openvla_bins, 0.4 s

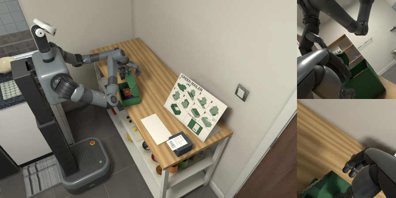R -127 -199 1691, -8 72 69, 95 -15 27, 46, tips 17 16 124, 26 78 125, 6 78 125, -15 79 121. L -221 -177 1822, 22 97 4, -23 1 97, 23, tips 16 -27 123, 25 -67 125, 6 -67 125, -13 -41 67. Base. Camera 2113, 0 -70 -71

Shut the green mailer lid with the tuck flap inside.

128 128 128 128 128 128 118 128 128 128 128 128 128 128 128 128 128 128 128 148 142 123 125 128 127 61 128 128 128 128 128 128 128 128 128 128 128 128 128 128 128
